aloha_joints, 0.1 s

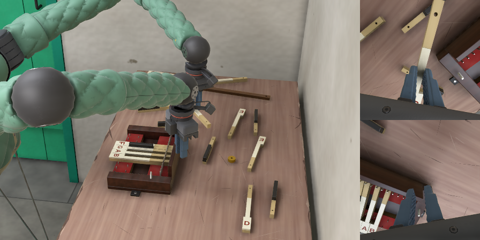R joints 123 25 -124 106 -65 66 30, 732 -31 128, 0 0 -100, 60 -80 0, 16. L joints 114 49 -114 109 -78 80 -1, 742 240 122, 0 1 -100, -85 -53 -1, 11. Torso joints 544. Base. Camera 892 -1284 1024, -11 84 -53, 99 13 1
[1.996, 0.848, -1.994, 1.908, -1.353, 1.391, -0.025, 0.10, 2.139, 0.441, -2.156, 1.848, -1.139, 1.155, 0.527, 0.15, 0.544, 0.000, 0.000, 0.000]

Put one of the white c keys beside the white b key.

[2.018, 0.813, -1.990, 1.961, -1.324, 1.385, 0.219, 0.06, 2.103, 0.454, -2.134, 1.762, -1.142, 1.202, 0.280, 0.15, 0.544, 0.000, 0.000, 0.000]
